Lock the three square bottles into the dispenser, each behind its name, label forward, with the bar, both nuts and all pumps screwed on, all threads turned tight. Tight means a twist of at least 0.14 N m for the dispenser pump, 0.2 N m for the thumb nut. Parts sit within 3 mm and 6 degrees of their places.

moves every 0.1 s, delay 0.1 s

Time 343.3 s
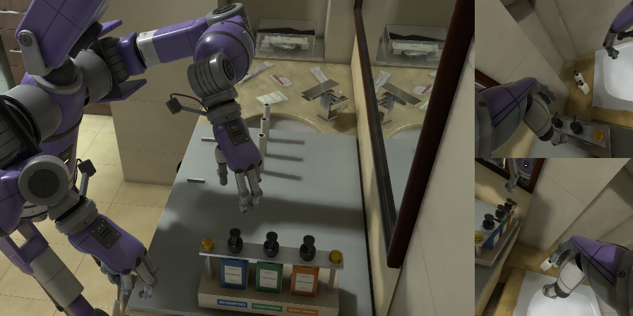C537 R455662378500600501591501458050t515514624i524579625m506579625r490540566e363625361 L499652423500600500447500585070t515496624i523411626m506411625r490460566e495609519

hold
hold
hold
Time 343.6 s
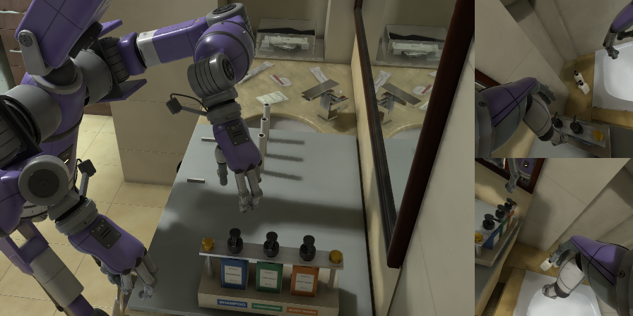C537 R455662378500600501591501458050t515514624i524579625m506579625r490540566e363625361 L499652423500600500447500585070t515496624i523411626m506411625r490460566e495609519

done
